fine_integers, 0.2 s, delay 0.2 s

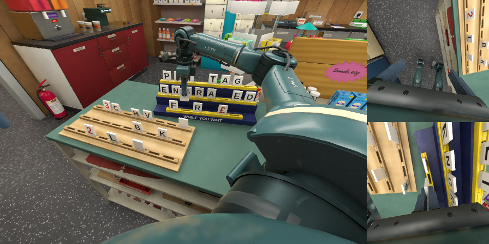R 502 -447 154, 0 1 -100, 60 -80 0, 6. L 448 106 307, 0 0 -100, 0 -100 0, 110. Base. Head -43 41. Camera 90 -57 471, 55 -51 -66, -68 -73 0
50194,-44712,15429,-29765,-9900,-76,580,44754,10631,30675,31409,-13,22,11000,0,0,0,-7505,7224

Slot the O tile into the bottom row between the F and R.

50194,-45036,11020,-29737,-9899,-49,0,44779,10641,30661,31413,-14,19,11000,-2,-6,-4,-7501,7224
